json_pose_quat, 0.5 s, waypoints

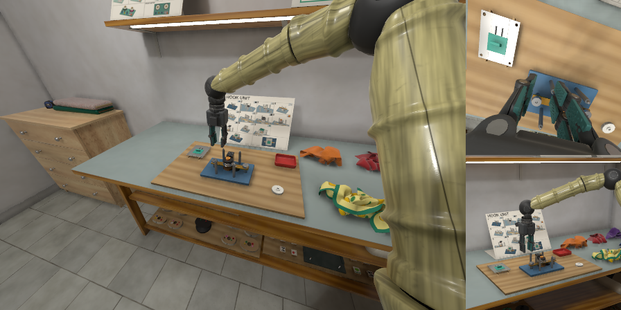R 787 -25 133, 1 1 -100, -39 -92 -1, 36. Base. Head -7 32. Camera 139 -12 466, 84 -10 -54, -12 -99 0
{"arm": {"position": [0.787, -0.025, 0.133], "rotation": [0.004, -0.980, 0.201, -0.002], "gripper": 0.036}, "base": [0.000, 0.000, 0.000], "head": [-0.123, 0.566]}

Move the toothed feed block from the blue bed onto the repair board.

{"arm": {"position": [0.737, -0.074, 0.133], "rotation": [0.001, -0.980, 0.201, 0.002]}}
